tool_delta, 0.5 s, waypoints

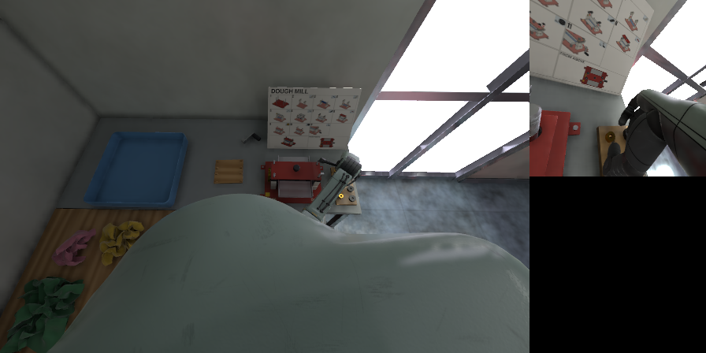R 358 863 475, 1 100 3, 58 -3 81, 23, tips 22 25 129, 23 82 130, 8 52 89, -13 49 80. Base. Camera 1699, 0 89 45, 100 0 0

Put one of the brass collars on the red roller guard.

R501499507499500500494t500504499i500498500m500500501r500500499 B500500500
